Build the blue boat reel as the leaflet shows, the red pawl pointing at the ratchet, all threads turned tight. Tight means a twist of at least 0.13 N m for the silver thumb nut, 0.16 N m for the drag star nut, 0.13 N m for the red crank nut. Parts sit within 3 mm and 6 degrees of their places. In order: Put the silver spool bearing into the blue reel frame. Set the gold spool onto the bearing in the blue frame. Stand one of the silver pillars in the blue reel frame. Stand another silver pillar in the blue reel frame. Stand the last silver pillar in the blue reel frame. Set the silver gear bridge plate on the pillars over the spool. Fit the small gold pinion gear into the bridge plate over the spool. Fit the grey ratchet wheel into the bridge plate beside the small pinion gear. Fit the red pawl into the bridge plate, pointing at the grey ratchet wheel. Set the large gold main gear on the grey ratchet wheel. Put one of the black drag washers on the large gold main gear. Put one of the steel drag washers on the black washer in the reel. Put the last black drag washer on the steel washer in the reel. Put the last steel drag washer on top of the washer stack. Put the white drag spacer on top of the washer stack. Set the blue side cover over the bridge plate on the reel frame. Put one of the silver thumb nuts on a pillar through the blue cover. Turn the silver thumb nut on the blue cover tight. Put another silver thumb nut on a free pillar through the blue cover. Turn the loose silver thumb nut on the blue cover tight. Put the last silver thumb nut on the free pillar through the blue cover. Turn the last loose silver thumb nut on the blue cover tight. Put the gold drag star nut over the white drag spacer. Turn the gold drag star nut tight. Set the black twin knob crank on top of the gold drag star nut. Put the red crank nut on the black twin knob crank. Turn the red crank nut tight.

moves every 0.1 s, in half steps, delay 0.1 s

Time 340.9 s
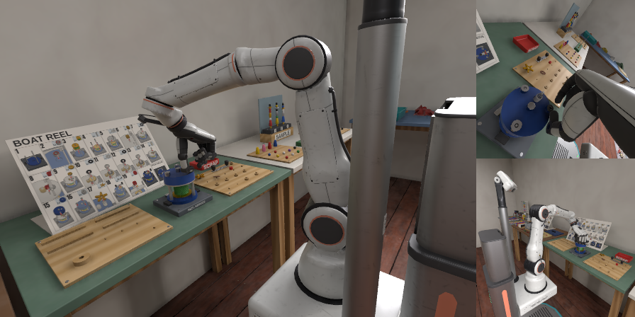C517 R459577468500600499555501583013t520541655i525589656m509562605r486557593l470556584e537496393

R474500516t505503500
R479500527
R475500514t506507498
R471500488
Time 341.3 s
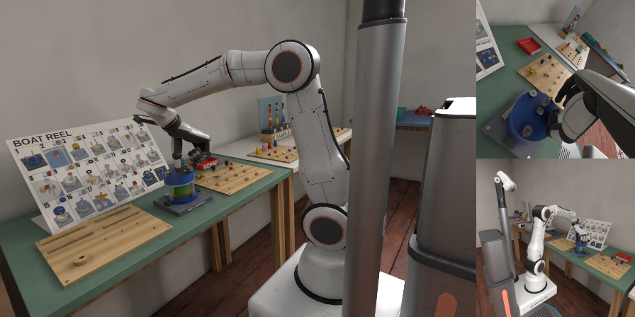C517 R453577471500600499555500583013t525541655i525590656m509562605r486557593l470556584e531497396

R479498465
R493496456t499500500
R512498469t498498501
R526500488
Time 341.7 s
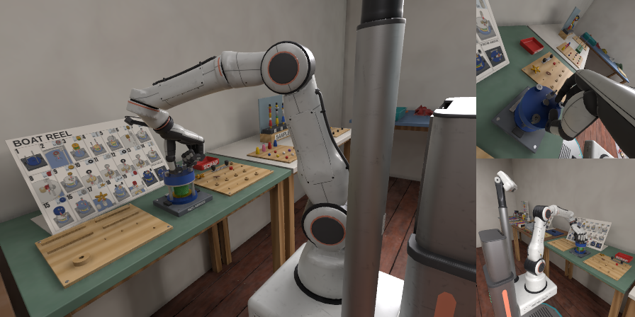C517 R450577465500600501555499584012t526545654i525593657m509562605r486557593l470556584e531497395

R525502492i499496499
Ri499495499
R503500497i500494499
Ri501493498
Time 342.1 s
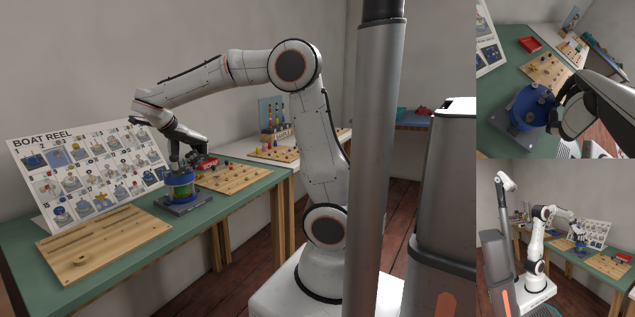C517 R453577464500600500555500583013t525543655i524593658m509562605r486557593l470556584e533497394

R502500493i501493498
R506500484i501493498
R511500476i501492497
R525500486i501491497
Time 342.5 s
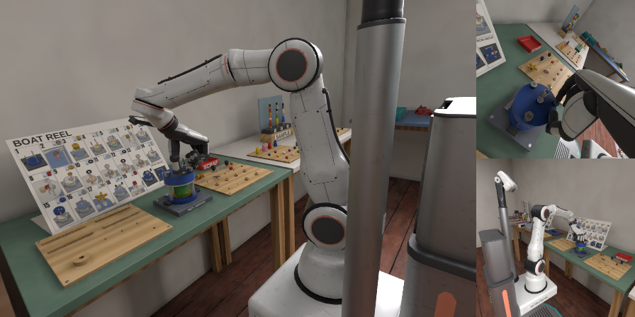C517 R455577462500600500555500583013t525543655i524593658m509562605r486557593l470556584e535496393

R534500509i501490496
R529498533
R515498542i500502501
R492498528i499504502
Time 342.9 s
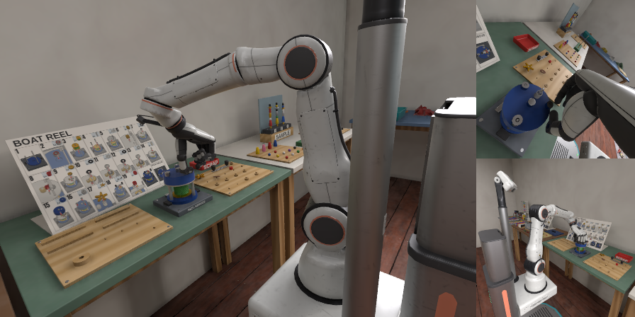C517 R460577467500600499555501583010t524542655i525585655m509562605r486557593l470556584e538496393

R476500511i499504501
R474500518t504504499
R479500527i500501500
R475498514t505507498
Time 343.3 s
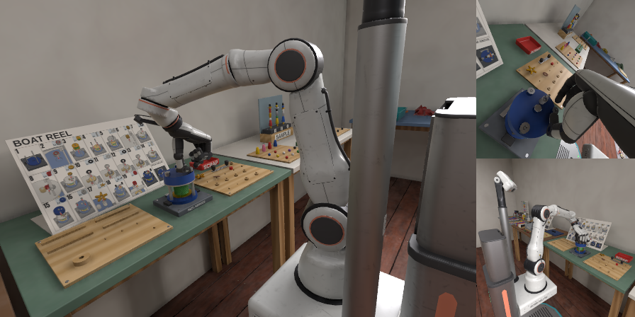C517 R455577470500600499555500583017t523537656i525589656m509562605r486557593l470556584e532497395

R472500490t504509497
R479500465t502506498
R493498456t499500500
R511496467t498498501
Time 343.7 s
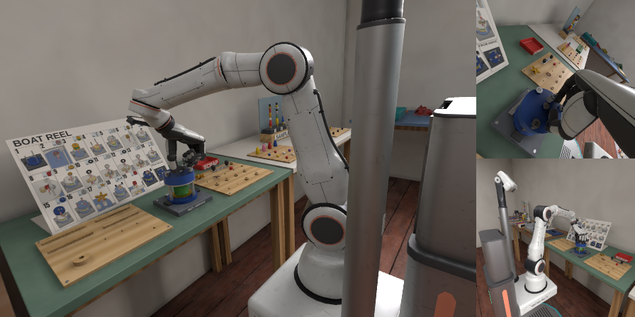C517 R450577465500600500555500583009t526547654i525591657m509562605r486557593l470556584e530498395

R525498486t498497501
R532500480
R524500474i499495498
R528500487i500493498
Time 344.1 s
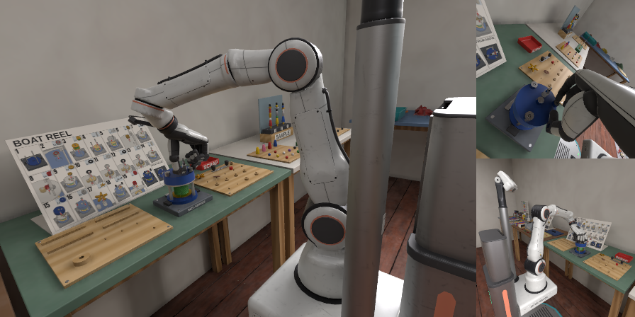C517 R455577462500600500555500583013t525544655i524594658m509562605r486557593l470556584e535496393

R535500510
R531498534i500495498
R515498543i500500499
R492498528i500501500
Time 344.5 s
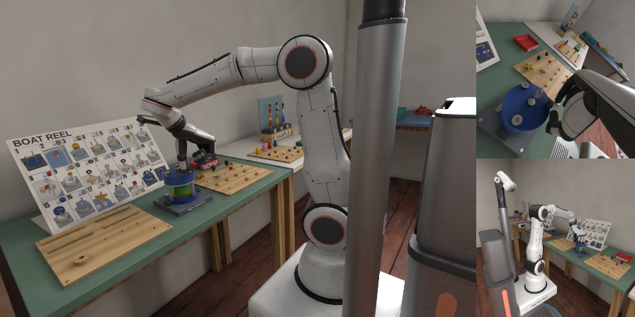C517 R460577467500600499555501583012t523542655i525588656m509562605r486557593l470556584e538496393

R474500510
R474500516
R479500527t506504499
R475500514t506507498
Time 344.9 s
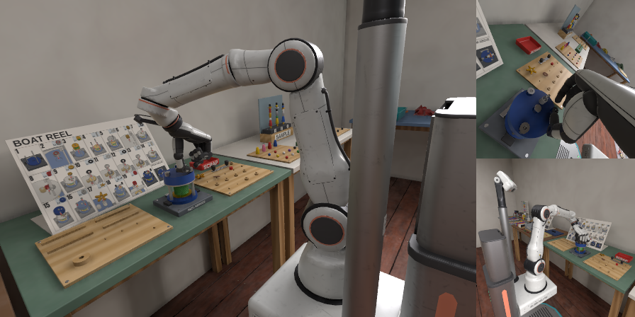C517 R455577470500600499555500583017t523537656i525589656m509562605r486557593l470556584e533497395

R472500490t505509497
R479500465t502505498
R492498454t499500500
R512498469t498498501
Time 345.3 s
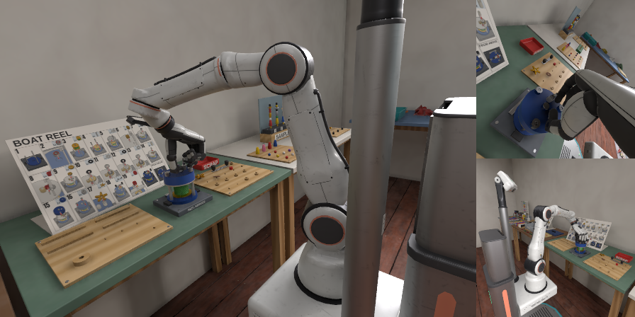C517 R450577465500600500555500583009t527546654i525591657m509562605r486557593l470556584e530498395

R528498487t498498501
R532500480i499497499
R523498472i499495499
R526500488
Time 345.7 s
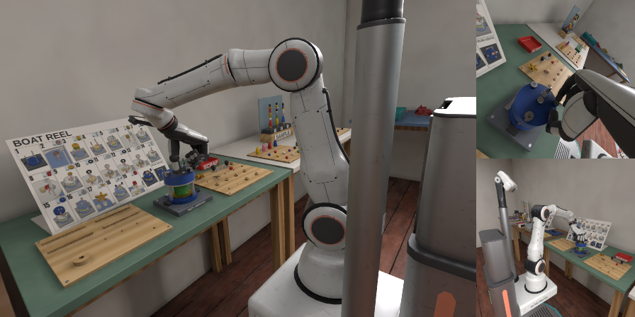C517 R455577462500600500555500583013t525544654i524594658m509562605r486557593l470556584e535496393

R535500512i501493498
R529500535
R515498542i500500499
R492498528i500501500
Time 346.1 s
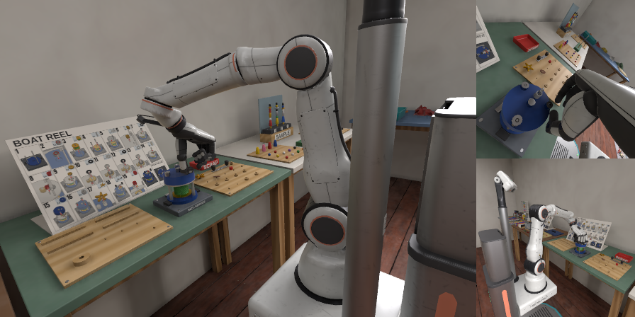C517 R460577467500600499555501583012t524542655i525589656m509562605r486557593l470556584e538496393

R476498511
R472500519
R477500528t506504499
R477500513t506507498
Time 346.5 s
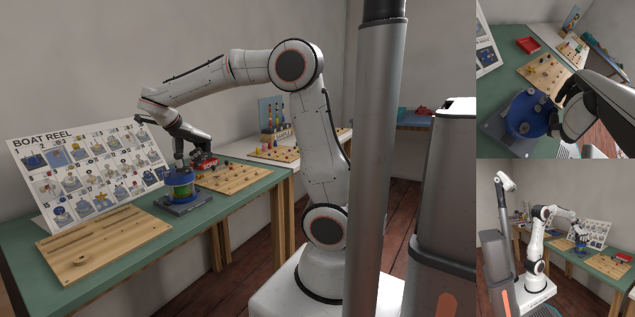C517 R455577470500600499555500583017t523538656i525589656m509562605r486557593l470556584e532497395

R472500490t504509498
R479500465t501505499
R491498455t499500500
R512498469t498498500
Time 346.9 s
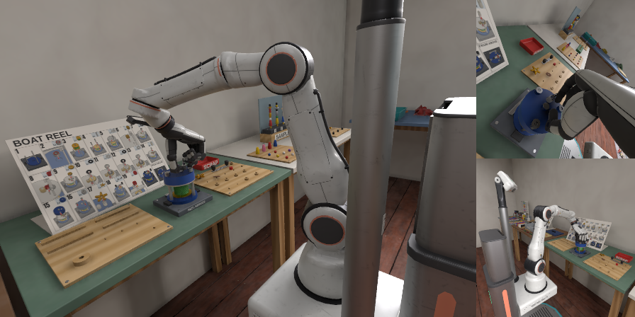C517 R450577465500600500555500583009t526546654i525591657m509562605r486557593l470556584e530498395

R526500488
R527500492
Ri499495498
hold
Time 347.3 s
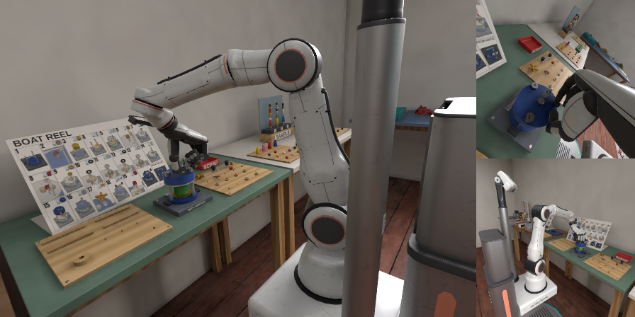C517 R454577464500600500555500583012t525544654i524593658m509562605r486557593l470556584e534497394

Ri500494498
R503500495i501493498
R506500484
R511500476i501492497
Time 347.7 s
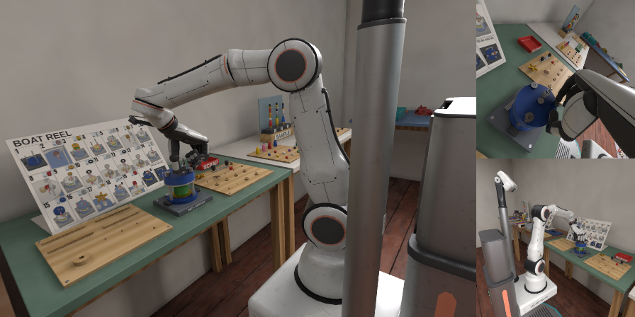C517 R454577463500600500555500583013t525544654i524593658m509562605r486557593l470556584e534497393

R524500489
R535500510i501491497
R529498533i501494498
R515498543i500501501
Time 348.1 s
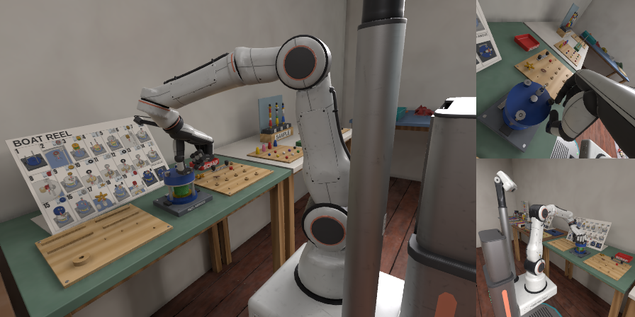C517 R459577465500600499555501583008t525544654i525585655m509562605r486557593l470556584e538496392

R492498530i499504501
R476500511t501501500
R474500516t505503500
R479500527t506504500i500501501
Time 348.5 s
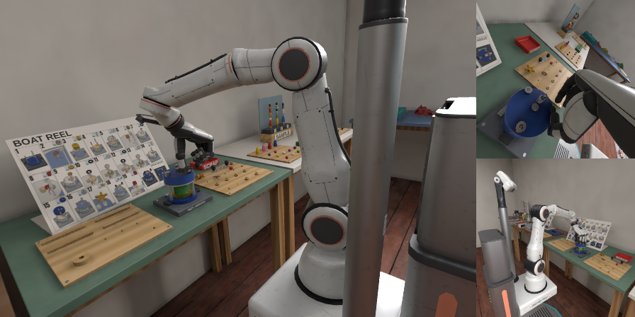C517 R456577469500600499555501583015t521539655i525589656m509562605r486557593l470556584e534497394

R476500516t506506499
R470502490t504510497
R477500465
R492498454t499500500
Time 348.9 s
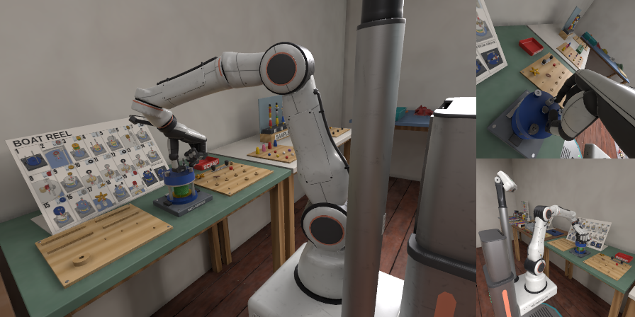C517 R450577468501600500555500583008t527546654i525590657m509562605r486557593l470556584e530498396

R512498469t498498501
R525498486
R532500480i499497498
R524500474t499499500i499495498
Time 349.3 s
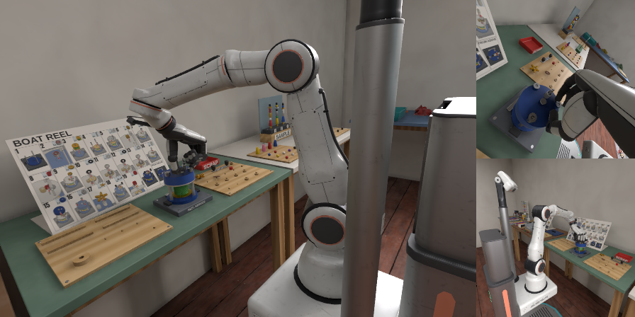C517 R454577464500600500555500583013t525544655i524594658m509562605r486557593l470556584e534497394

R528500487i500493497
R535498512i501493497
R529498535
R515500542i500500501
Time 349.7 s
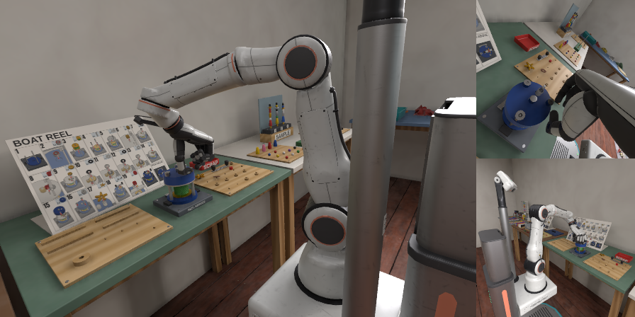C517 R460577465500600500555501583010t524543655i525588655m509562605r486557593l470556584e538496392

R492500528
R476498511i500501501
R474498516t505503500
R477500528t507504499
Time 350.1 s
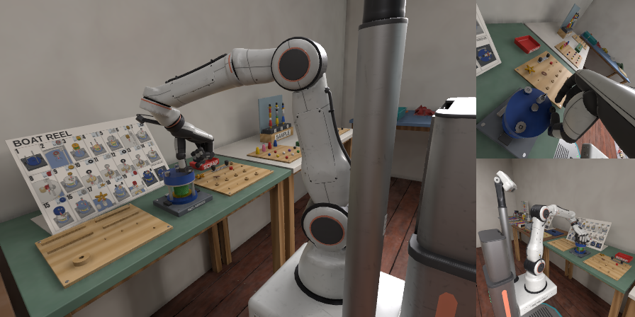C517 R456577469500600499555501583016t520539656i525590657m509562605r486557593l470556584e534497394

R475500514t507507498
R470502490t506510497
R479500465t502505499
R492498454t499499500
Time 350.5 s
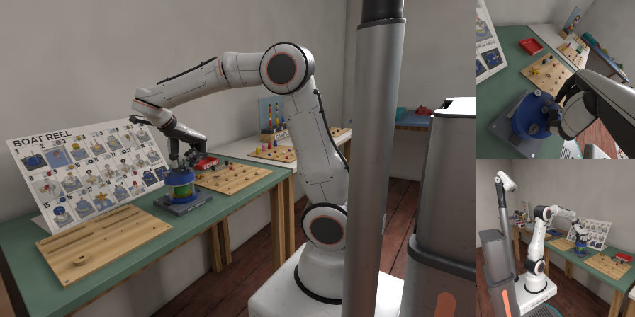C517 R450577468501600500555500583008t527546654i525590657m509562605r486557593l470556584e530498396

R512498469t497498501
R526500488
R525500492i499496498
R511500495i499495498
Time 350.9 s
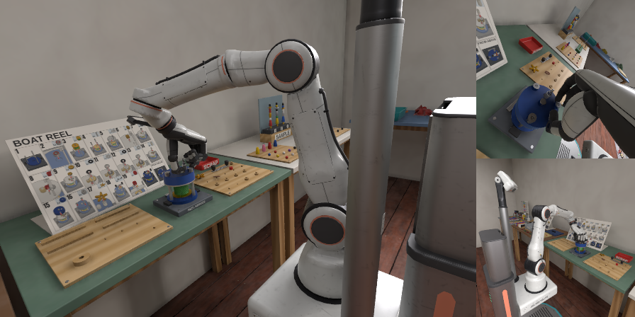C517 R453577464500600500555500583012t525544655i525593658m509562605r486557593l470556584e533497394

Rt500499500i500494498
hold
R503500495i501493498
R506500484
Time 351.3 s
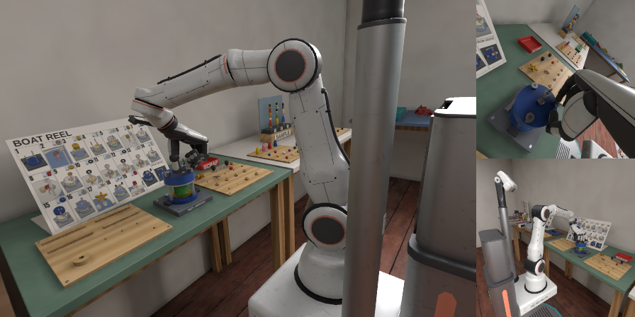C517 R453577464500600500555500583013t525544655i524593657m509562605r486557593l470556584e533497394

R511500476i501493497
R526500488i501491497
R535500510
R529500533i501495498
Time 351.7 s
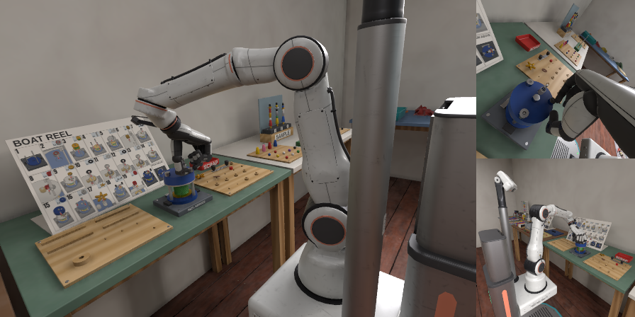C517 R458577463500600500555500583009t525543655i525586655m509562605r486557593l470556584e538496392

R515498542i500502501
R492498528i499504502
R476498511
R474500518t504504499
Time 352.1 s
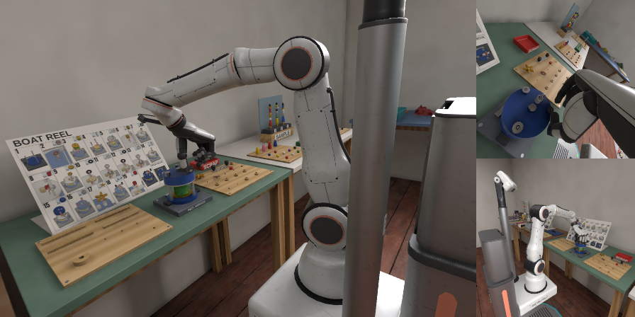C517 R458577468500600499555501583014t520540656i525589657m509562605r486557593l470556584e535496394

R479500527t506505499i500501500
R475500514t506507498
R470502490t506510498
R477502465
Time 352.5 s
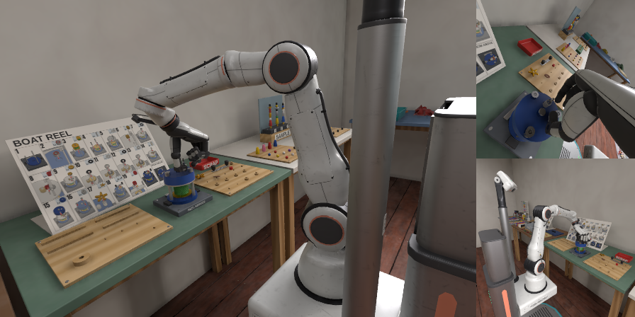C517 R452577470500600499555500583010t526545654i525590657m509562605r486557593l470556584e530498396

R493498456t499500500
R512498469t498497501
R526498488
R527500492
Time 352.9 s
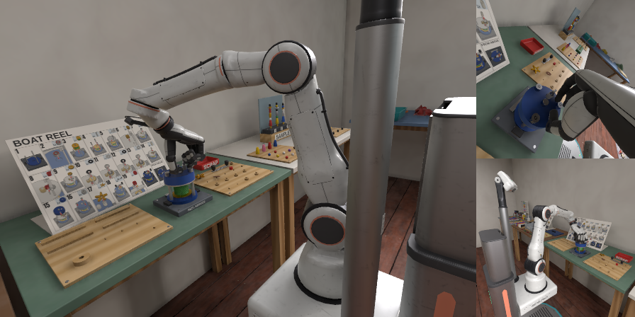C517 R452577465500600500555500584012t525544655i525593658m509562605r486557593l470556584e532497394

Ri499496498
Ri500495498
Ri500494498
R503500495
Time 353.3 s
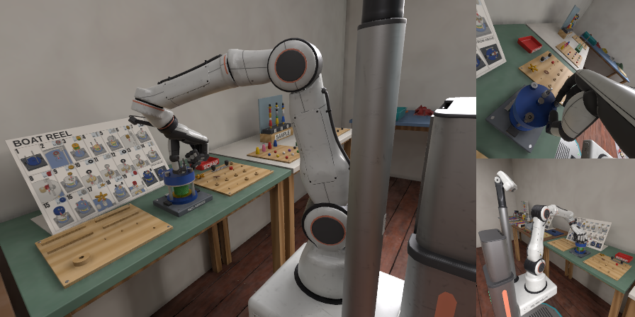C517 R454577464500600500555500583013t525543655i524593657m509562605r486557593l470556584e533497394

R506500484i501493497
R511500476
R526500488i501492497
R534500509i501491497
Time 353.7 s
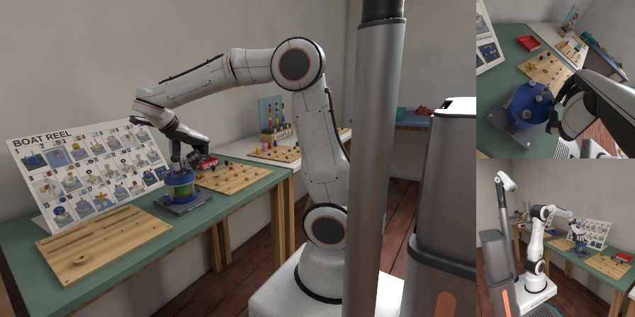C517 R456577462500600500555500583011t525543655i525589656m509562605r486557593l470556584e536496392

R529500533
R515500542i500502501
R492498530i500504502
R477498513i499503501
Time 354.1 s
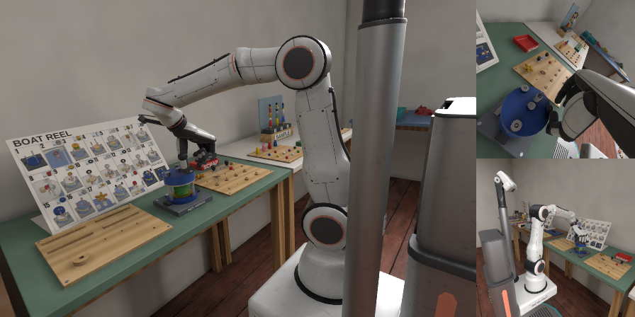C517 R459577468500600499555501583014t521540656i525588656m509562605r486557593l470556584e537496393

R474500518t504504498
R479500527t506505498
R473500514t507508498
R470500490t505510497
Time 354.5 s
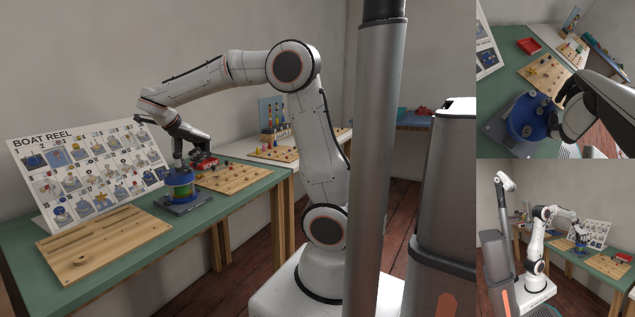C517 R453577471500600499555500583013t525541655i525589656m509562605r486557593l470556584e531497396

R477500465
R492498454t499500500
R512498469t498498501
R526498488i500499500
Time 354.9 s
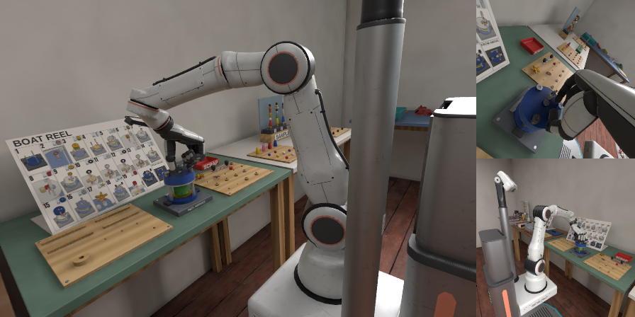C517 R450577465500600501555499584010t525545654i525591657m509562605r486557593l470556584e531497395

R529500491
hold
Rt500499500
hold
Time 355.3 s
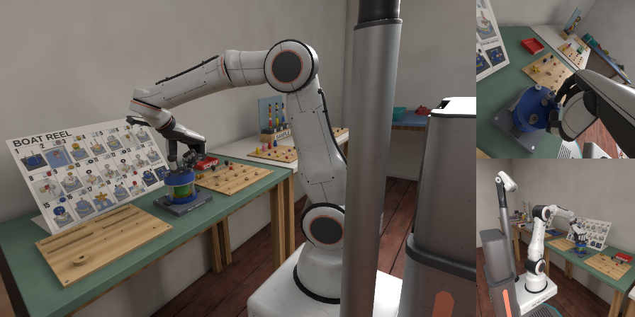C517 R451577465500600500553500584011t525544654i527590657m509562605r486557593l470556584e533497394

hold
R524500495
R528500504i498498499
R526500505504494499500i497499499
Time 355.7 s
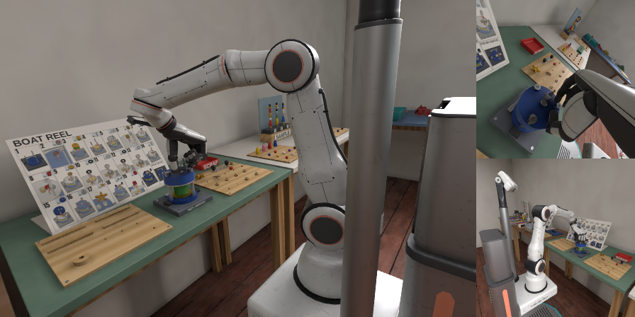C517 R452577466500600500553500585010t525544654i527587656m509562605r486557593l470556584e533497394

R521498500509480495500
R504496501510470497500i499501500
R501500502504468499500i500501500
R502498501500466500500
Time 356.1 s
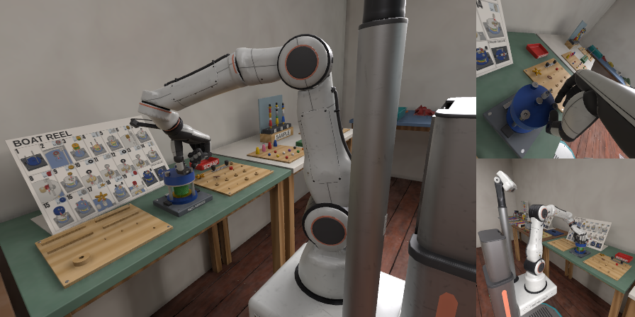C517 R455577466502600504536495593011t525543654i525589656m509562605r486557593l470556584e540495391

R502498501501466502500
R502498501501466502500
R502498501501466502500
R502498501501466502500
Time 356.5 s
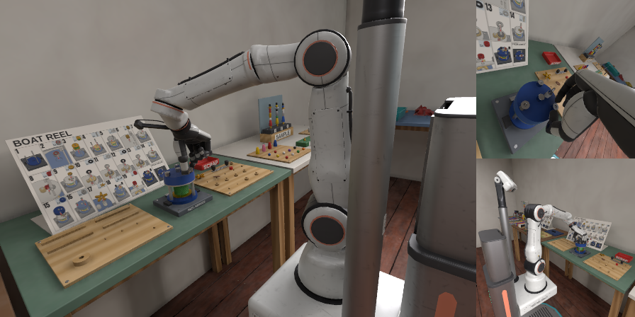C517 R455577467501600505510495599011t525543654i525590656m509562605r486557593l470556584e548495388

R502498501501468502500
R502498501501480502500
R502498501501492502500
R502500499
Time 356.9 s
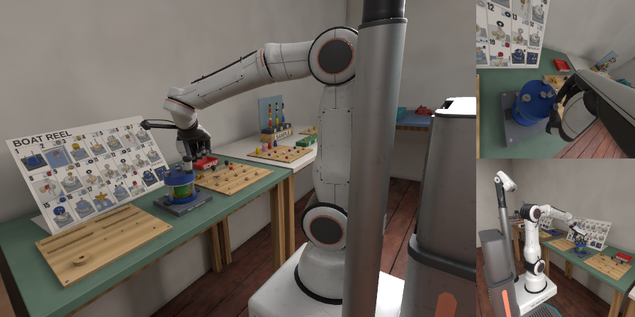C517 R455577467499600505494495600011t525543654i525590656m509562605r486557593l470556584e553495385

hold
Rt500502500i500499500
Rt499505500i500496500
hold
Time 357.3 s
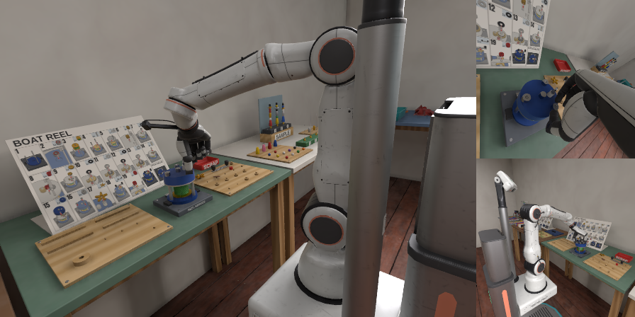C517 R455577467499600505494495600009t525545654i525588656m509562605r486557593l470556584e553495385

Rt500503500i500495500
Rt500502500i500495500
Rt500497500i500495500
Rt500500499i500498499
Rt501507497i501493496m500500497r500500497l500500498
Rt502514494i503487492m500500495r500500496l501500496
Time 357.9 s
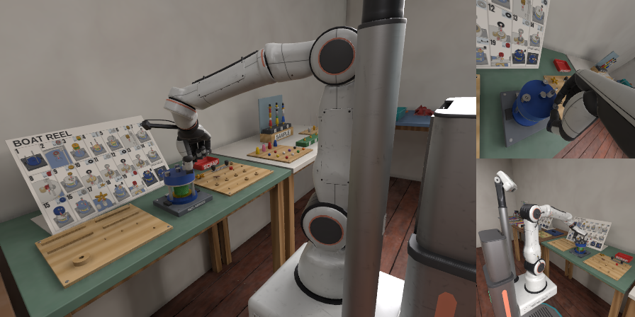C517 R455577467499600505494495600005t524547654i525584657m509562605r486557593l470556584e553495385

R502500499t502510496i502489494r500500496
R502500499500502500500t502511496i502489495m500500495r500500496l501501496
R502500499500512500500i502488495m500500496r500500496l501501496
R501500498500526500500t502513495i503487494m500500496r500501496
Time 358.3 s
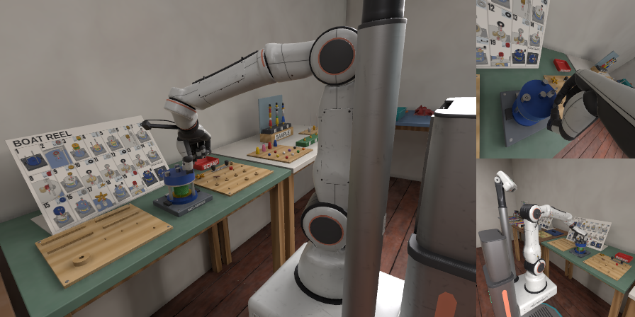C517 R455577467499600505496495600002t524549654i526583656m509562598r486557588l470556579e552495386

R501502498499536498500t503515493i503485492m500500496r499501496l500501497
R499502498499538498500t503516492m500500496r499501496l500501497
R499502498499538498500i502484491m500500496r499501496l500501497
R501502498500536500500i502484492m500501496r500501497l500501497
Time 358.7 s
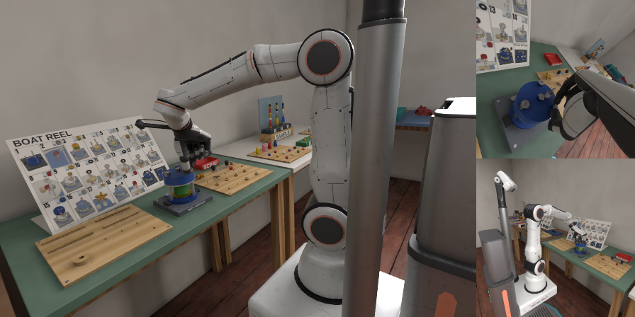C517 R455577467501600505521495598002t522550654i527582656m509562593r486558583l470558575e544495389

R501502498500536500500r500502498
R501502498499538498500
R499502498499538498500t507516492i502485492m500501499r499502499l500501499
R499504498499536498500
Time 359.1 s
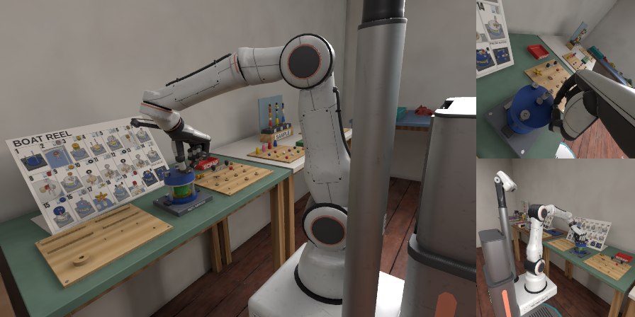C517 R455577466502600505547495588001t520550654i527582656m509563590r486560580l469559573e536496393

R499504498499524498500
hold
hold
R500504500498516501500
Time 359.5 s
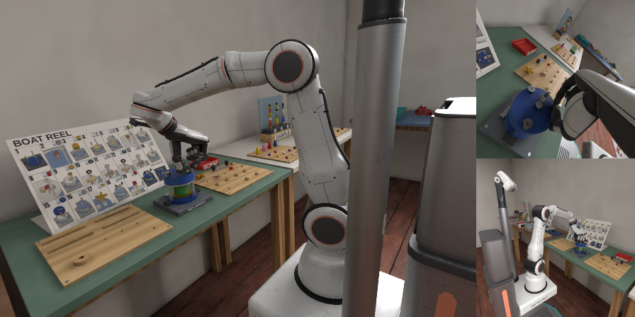C517 R455577466503600505559495581002t520550654i527582656m509564589r485560580l469560572e532497394

R499504498498530501500
R499504498499522498500t509516492r500501499
hold
hold
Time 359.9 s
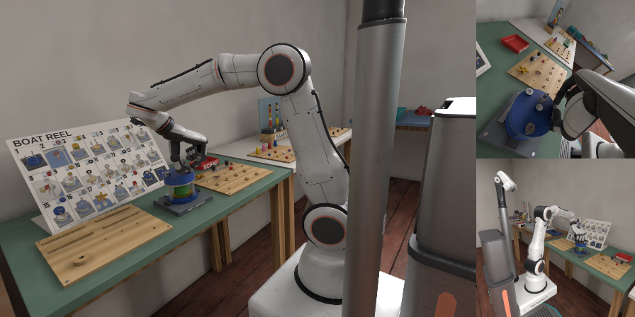C517 R455577466504600504569495572002t519550654i527582656m509564589r486561579l469560572e528498396

R500502500t508512494i501489494
Rt503504498i500496498
Rt500499500i500501500
Rt500498500
Rt500497500i500502500
